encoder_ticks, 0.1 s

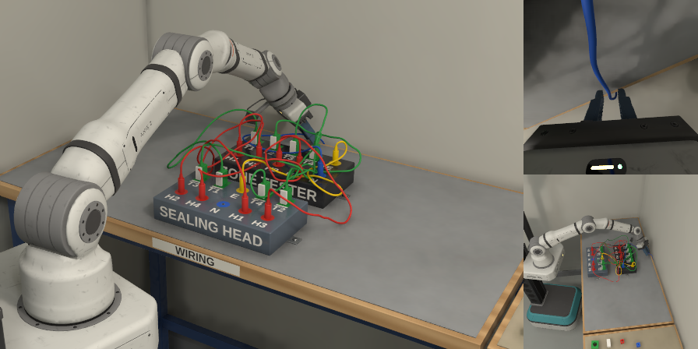R joints -19 65 50 -35 43 62, 868 192 26, 53 -23 -81, 38 93 -1, 24. Torso joints 481. Base. Camera -534 -1001 805, 65 63 -43, 70 -71 2
1828,2785,2614,1653,2540,2757,24,481,0,0,2048

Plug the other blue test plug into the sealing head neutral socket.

1828,2785,2612,1654,2542,2756,21,481,0,0,2048
